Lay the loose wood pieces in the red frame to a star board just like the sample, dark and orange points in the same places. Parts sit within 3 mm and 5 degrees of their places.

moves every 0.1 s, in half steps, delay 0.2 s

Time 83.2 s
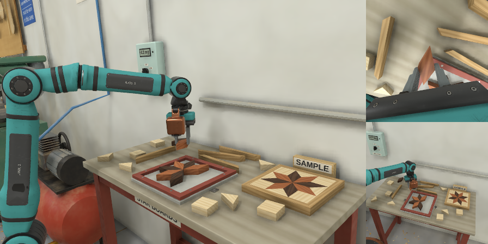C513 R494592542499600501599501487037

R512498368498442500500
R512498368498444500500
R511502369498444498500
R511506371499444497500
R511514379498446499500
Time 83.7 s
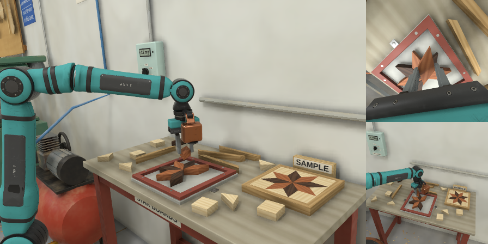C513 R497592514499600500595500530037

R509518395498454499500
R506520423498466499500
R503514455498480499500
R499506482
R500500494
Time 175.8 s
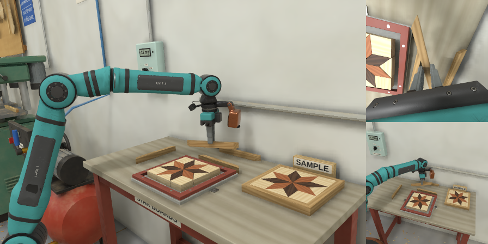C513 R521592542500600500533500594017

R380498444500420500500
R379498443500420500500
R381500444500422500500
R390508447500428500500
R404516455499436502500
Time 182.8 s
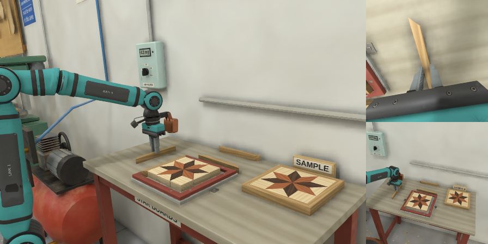C513 R462606565500600500433500575017

hold
R499492499
R499482499
R499460499
R500438494
R511424478
R523426456
R541446427
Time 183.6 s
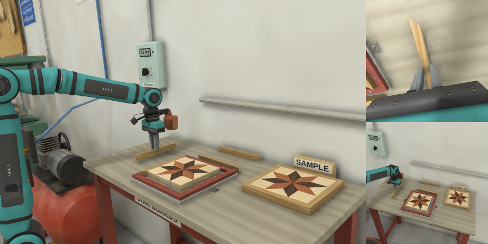C513 R462601565500600500433500575017

R554470403
R562488389
R566496384
R566496384
R567496383
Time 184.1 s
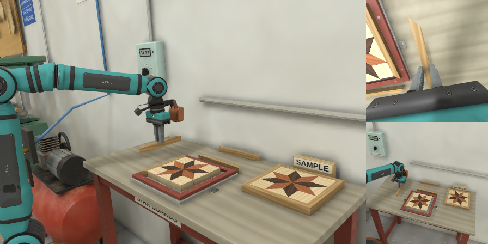C513 R471591550500600501433499575017

R565498381
R565500381
R565498381
R567498383
R567498383
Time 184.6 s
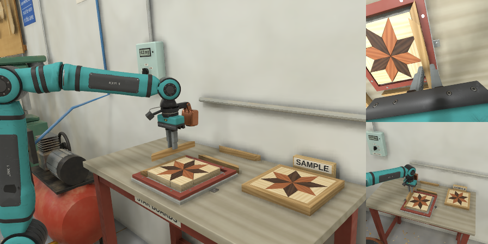C513 R486591525500600501433499575017

R565500384
R565500384
R564504386
R562512392
R554518403
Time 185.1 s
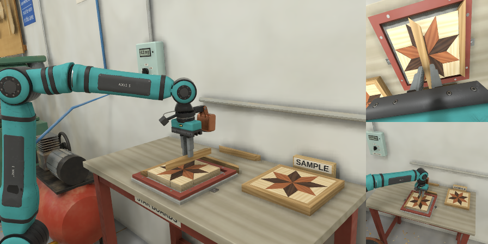C513 R500591500500600501433499575017

R537520431
R523514459
R509506484
hold
hold
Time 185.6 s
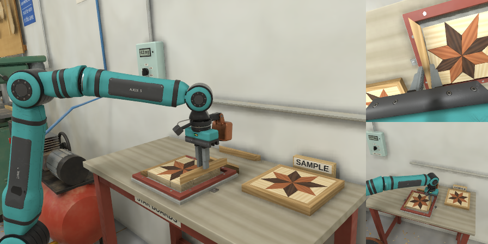C513 R511594481500600500433499575017

hold
hold
hold
R497496503
R496496504
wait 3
R499508501500502500500
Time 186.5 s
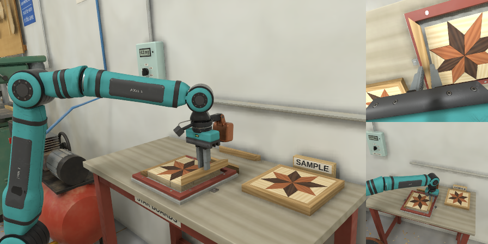C513 R512595481500600500433500575017

R497518503
R497524503
R497520503
R496512502
R493504505
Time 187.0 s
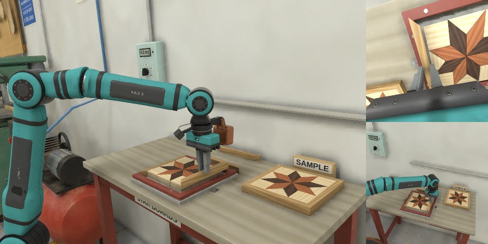C513 R512598481500600500434500575017

R493500505
R493498508
R496504505
R497508503
R497512500
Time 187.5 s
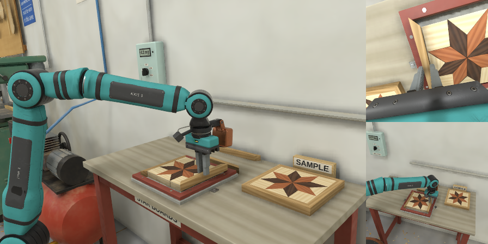C513 R511600481500600500434500575017

R497510500
hold
R499500502
hold
hold
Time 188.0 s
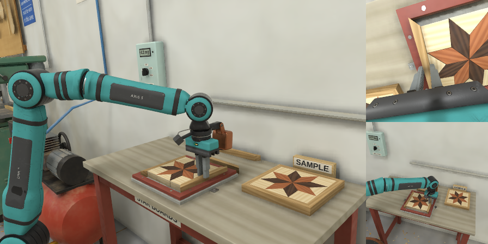C513 R511602481500600500434500575017

R496498502500500500510
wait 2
R499496502
R500494503
R502490507501504498500
R510486522501514498500
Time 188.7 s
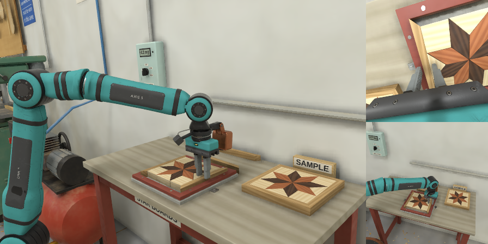C513 R511602482500600500434500575027

R522482545504530495500
R538484573505546494505
R551490596508562493500
R560494610510572492500
R563496618513576493500
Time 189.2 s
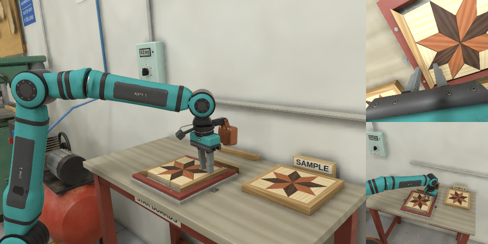C513 R515600490502600502450499586032

R564496620515576495500
R563496619516576496500
R563496619517578496500
R564498617516578496500
R562496618518576498500
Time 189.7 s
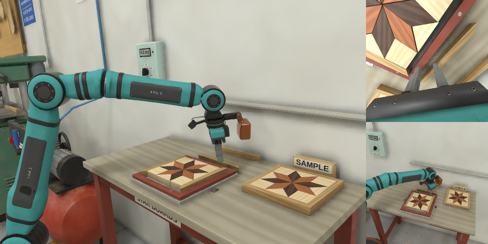C513 R530599515509599508504491600032

R564498619520576498500
R561496614521572499500
R555496604520568499500
R544496583517554501500
R528496554513536500500
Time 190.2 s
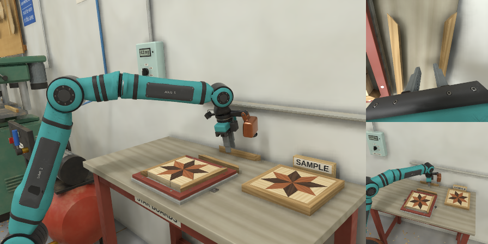C513 R544599540516598514557479580032

R514498529506518500500
R505496510503506500500
hold
hold
hold
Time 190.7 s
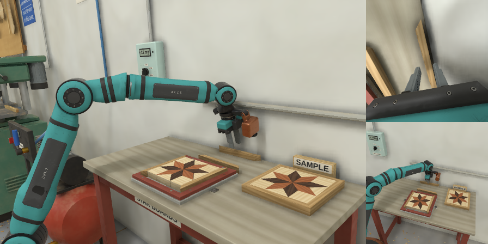C513 R549599550519597517573475564032

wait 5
R502512501
R505526504
R508542507
R508544509
R505538507
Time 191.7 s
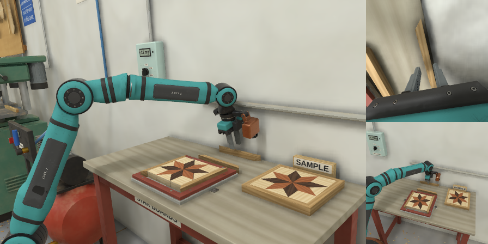C513 R549601550519597517572474564032

R502526504
R496516496496500504500
R485508490493500507500
R475504477487500512500
R463502470483500517500
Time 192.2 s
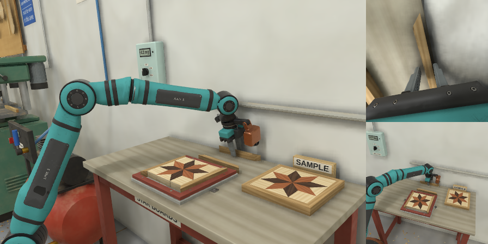C513 R550609551519597517572474564032

R458500466481500521500
R458498466480500522500
R464496468483500519500
R472494478487500515500
R485490490492500509500
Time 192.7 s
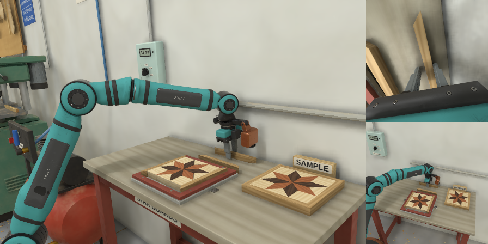C513 R544610545507600506574491566032

R497488500
R505482507
R505478507
hold
R499488501
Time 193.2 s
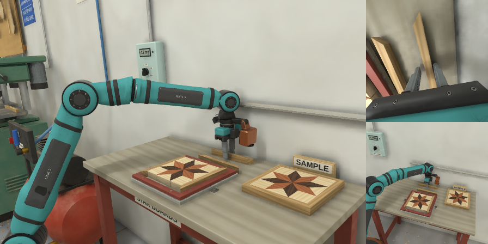C513 R541608543500600500575500566032

hold
R500496500500500500469
hold
hold
hold
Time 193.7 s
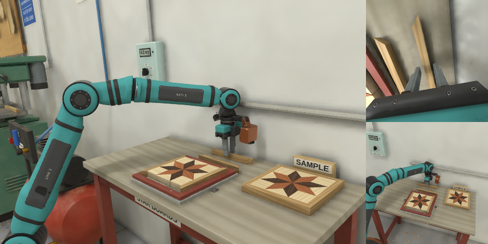C513 R541606543500600500575500566030

R497498500
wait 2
R497492500
R497482500
R497462500
R497448497
R488450489
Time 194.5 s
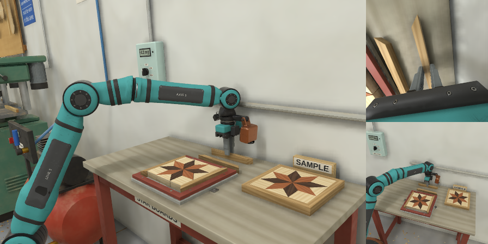C513 R541606543500600500575500566017

R473462476
R449476455
R427484435
R409480419
R403474414
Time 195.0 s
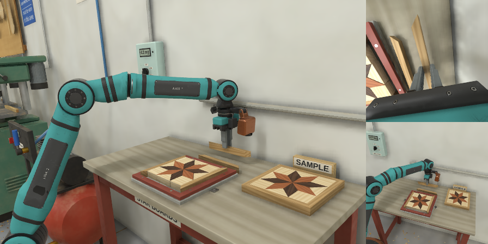C513 R538597540500600500575500567017

R406478419
R416490429
R439500448
R463504467
hold
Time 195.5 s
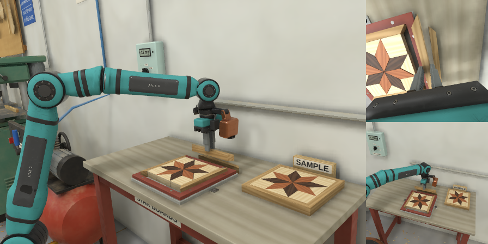C513 R519594523500600500575500566017

R494500495
hold
hold
R496506502
R496516502
R497524503
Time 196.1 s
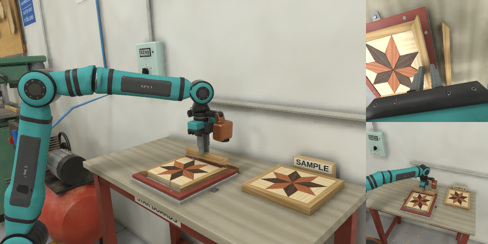C513 R514595518500600500575500567017

R499520501
R497512500
R493506496
hold
R493500496
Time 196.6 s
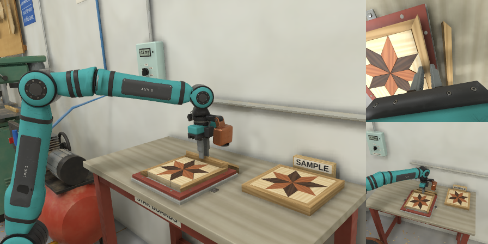C513 R514599518500600500575500566017

R497502497
R497508497
R499510499
R497510500
R497506500
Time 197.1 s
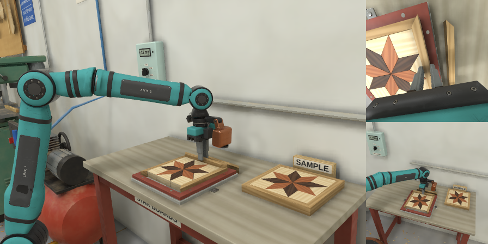C513 R513600518500600500575500566017

hold
hold
hold
R497496500500502500510
hold
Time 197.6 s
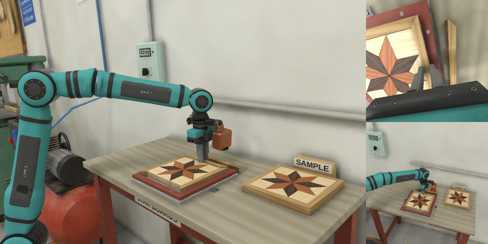C513 R513602518500600500575500566017

hold
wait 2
R503492503
R510486506
R530476518500502500500
R550472528500504500508
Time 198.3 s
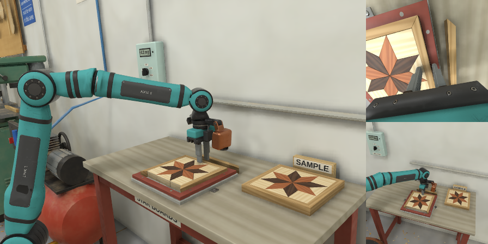C513 R513602518500600500575500566027

R565480535500506500500
R568492537500506500500
R552498531
R532500521
R514498509501502498500
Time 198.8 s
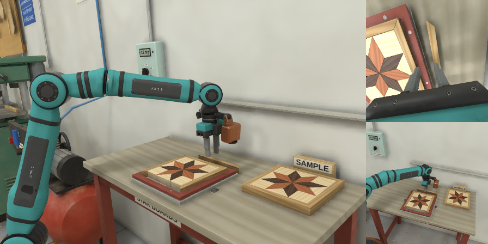C513 R524598523500600500577500564035

hold
R500498500
hold
hold
R499510502
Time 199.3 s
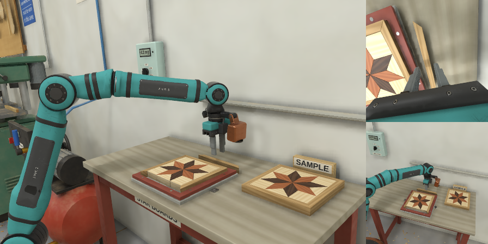C513 R528598526500600500578500562035

R499522502
R499534502
R499536502
R497530500
R497520500
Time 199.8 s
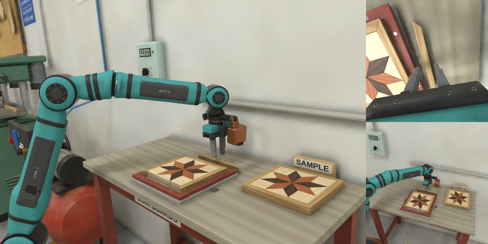C513 R528602526500600500578500562035

R497508500
hold
hold
R499498502500500500466
hold
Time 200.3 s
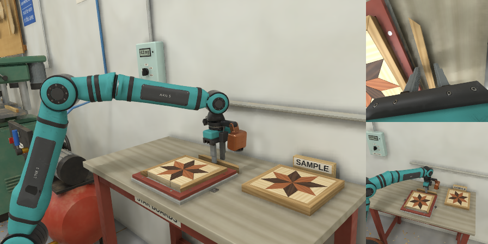C513 R528606526500600500578500562035

hold
hold
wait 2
R497490500
R497478500
R496452499
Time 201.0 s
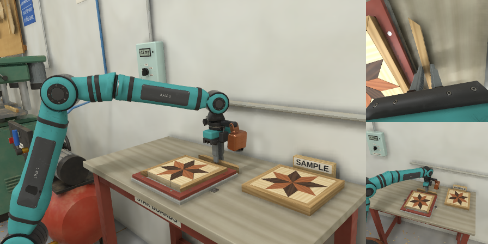C513 R528606526500600500578500562017

R489432494
R471422479
R447430460500498500500
R421450439
R402472424
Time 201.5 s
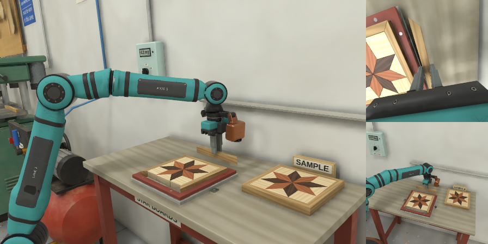C513 R526596524500600500578500562017

R391488415499498502500
R388494412
R389496415497496500500
R388498416
R387498414498496499500
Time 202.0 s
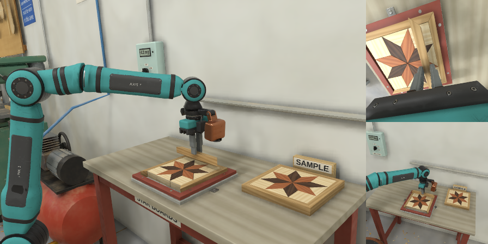C513 R505591507500600501577500564017

R387502413
R394510418
R405518427499498502500
R429518447
R456514468499498502500
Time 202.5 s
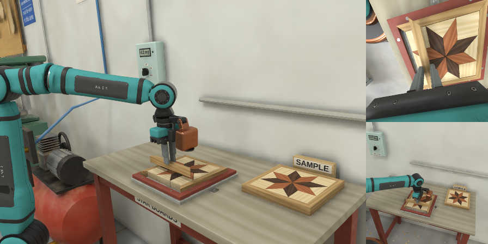C513 R481592489501600500576499565017

R481506486
hold
hold
R497498500
hold
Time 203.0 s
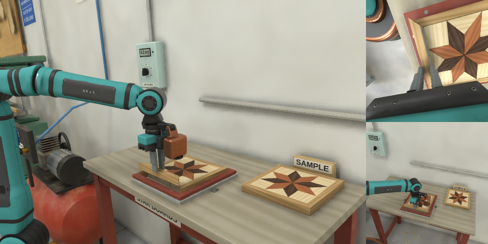C513 R474595483500600500575500566017

R497500500
R497508503
R497516503
R497522503
R499520502
R500512503
R502506504
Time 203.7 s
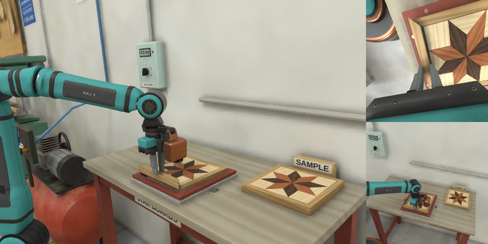C513 R474598483500600500575500566017

R503500505
R502500504
R500502503
R499508502
R499510502
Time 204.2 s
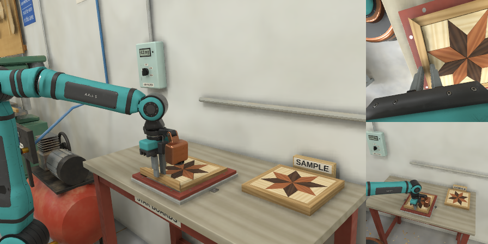C513 R474600484500600500575500566017

R499510502
hold
R497502500
hold
hold
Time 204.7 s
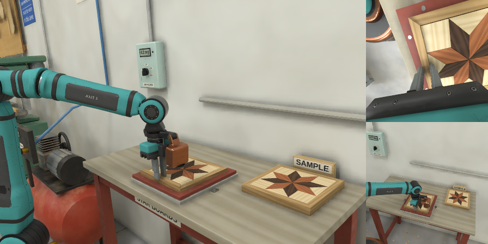C513 R475602484500600500575500566017

hold
R499496502500500500510
hold
hold
R497498500
hold
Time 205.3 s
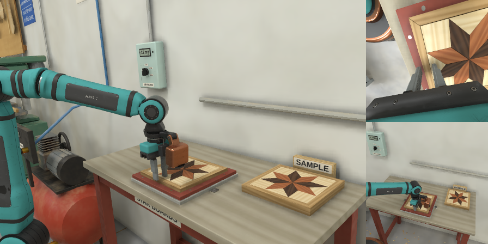C513 R475602484500600500575500566027

R497490500
R499478502
R502454513
R506432527500500500540
R513412552500500500540
R519402575500500500540
R526400592500500500540
